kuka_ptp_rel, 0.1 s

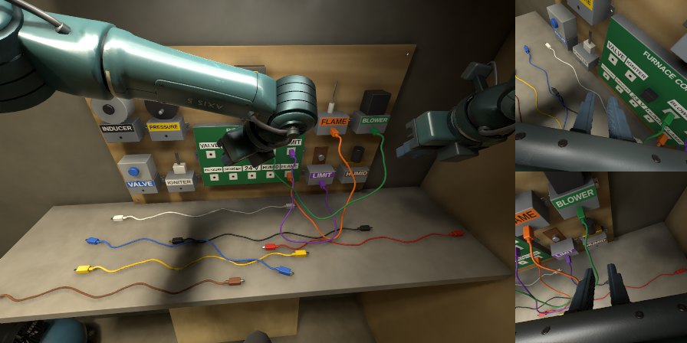R joints 118 73 -97 123 -105 76 -127, 483 -309 266, 65 -1 -76, -3 -100 -1, 20. L joints 121 5 -109 94 -98 100 -56, 499 55 244, 53 49 -70, 67 -74 -1, 20. Torso joints 384. Base. Head 0 35. Camera 117 0 478, 81 0 -58, 0 -100 0

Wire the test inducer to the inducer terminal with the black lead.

R: PTP_REL {A1 -1.26, A2 0.02, A3 -1.17, A4 2.18, A5 -3.82, A6 0.85, A7 5.98}
L: PTP_REL {A1 0.90, A2 0.51, A3 -2.52, A4 0.91, A5 2.34, A6 -0.24, A7 3.60}
